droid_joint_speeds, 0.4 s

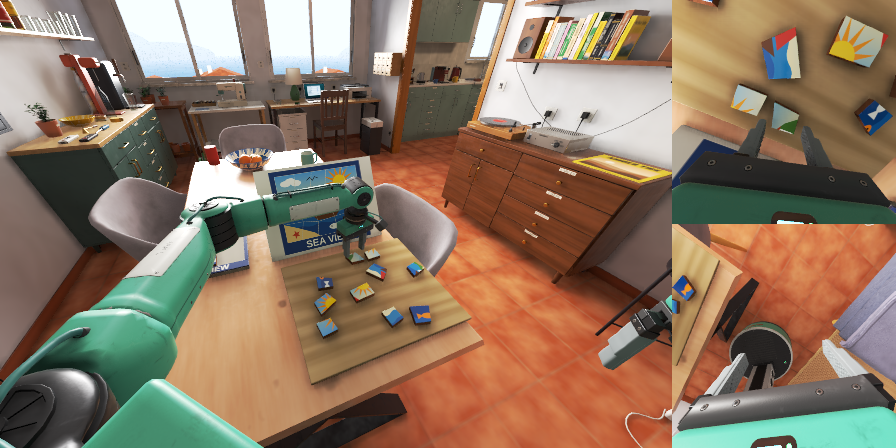R joints 101 65 -79 128 -73 104 -115, 425 -287 253, 0 0 -100, 0 -100 0, 110. L joints 79 35 -82 78 81 -89 -77, 697 228 55, 0 0 -100, -87 49 0, 52. Torso joints 530. Base. Camera 135 36 577, 74 34 -58, 41 -91 0

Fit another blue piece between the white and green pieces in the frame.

[0.00, 0.00, 0.00, 0.00, 0.00, 0.00, 0.00, 0.00, -0.01, 0.01, 0.00, 0.00, 0.00, 0.01, 0.00, 0.53, 0.000, 0.000, 0.000, 0.000]
